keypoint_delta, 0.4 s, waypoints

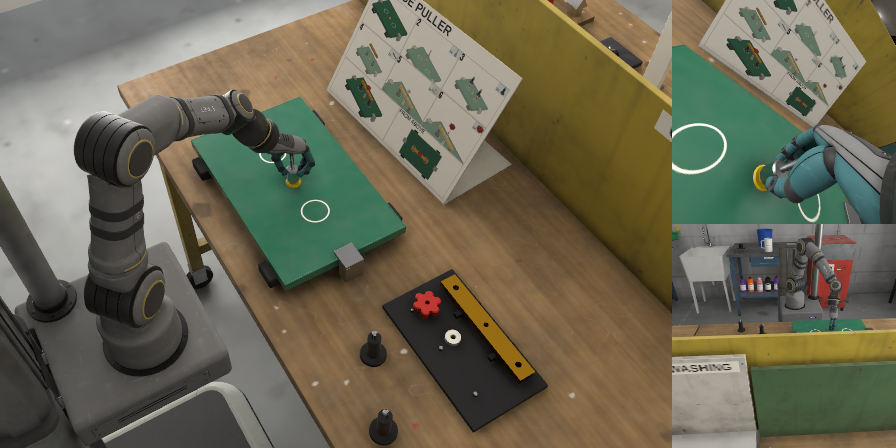R -89 1097 976, -2 100 0, 98 2 21, 18, tips 13 25 104, 17 56 105, 3 55 105. Base. Camera 1176, 0 79 61, 100 0 0

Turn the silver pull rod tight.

R499498501525501526484500475t503514496i500489497m501495498 B500500500
